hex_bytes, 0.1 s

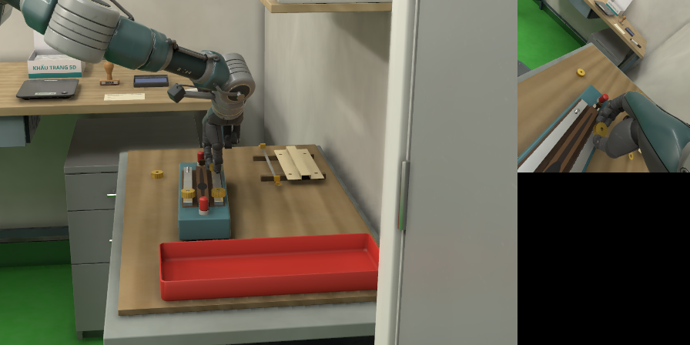R -85 541 1637, 0 100 0, -23 0 97, 19, tips 15 29 124, 24 63 125, 6 64 125, -10 40 66, -22 40 59. Base. Camera 623, 0 32 95, 100 0 0

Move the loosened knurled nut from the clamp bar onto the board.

8058028027FE800700F657F57E7806800800800800800800800800800800800800800800800
